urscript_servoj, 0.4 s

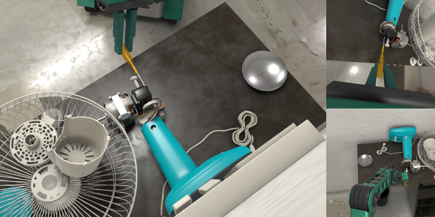R joints -36 34 -14 101 8 17 -22, 946 181 56, 51 -3 -86, 59 -71 38, 19. Camera 1404 372 901, -34 -6 -94, -17 98 0
servoj([-0.6270, 0.5933, -0.2438, 1.7690, 0.1331, 0.3019, -0.3875])
rq_move(216)

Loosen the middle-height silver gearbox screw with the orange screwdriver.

servoj([-0.9662, 0.7838, -0.3586, 1.8372, 0.6667, 0.0338, -0.3699])
rq_move(255)
